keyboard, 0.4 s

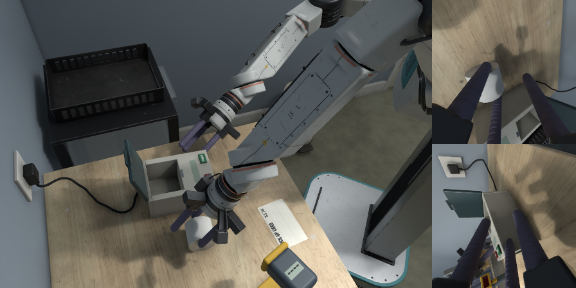R -39 740 606, -64 41 -64, -29 65 70, 50. L -22 744 378, -48 87 -12, -84 -50 -21, 67. Camera 1694, 4 76 65, 100 -5 0

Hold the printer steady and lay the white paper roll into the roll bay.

R> x1 L> r14 w3 x9
